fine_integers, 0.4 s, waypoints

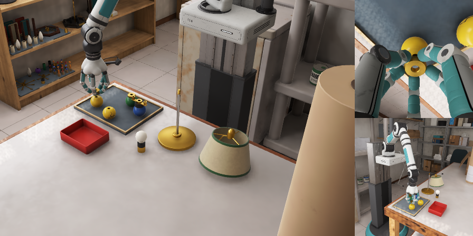R 548 -247 90, 0 0 -100, 100 0 0, 30, tips 0 -20 147, 22 -7 147, 15 20 146, -14 20 147, -21 -7 146. Base. Camera 1581 911 1005, -67 -48 -57, -60 80 4
54833,-24749,9047,-22246,-22152,20,3026,0,-2004,14666,2155,-708,14653,1508,2038,14645,-1385,1961,14679,-2061,-684,14598,0,0,0

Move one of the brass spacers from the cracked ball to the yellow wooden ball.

54821,-24780,6653,-22262,-22166,17,1558,0,-1755,14516,1906,-658,14503,1307,1787,14494,-1135,1610,14475,-1860,-637,14498,4,0,0
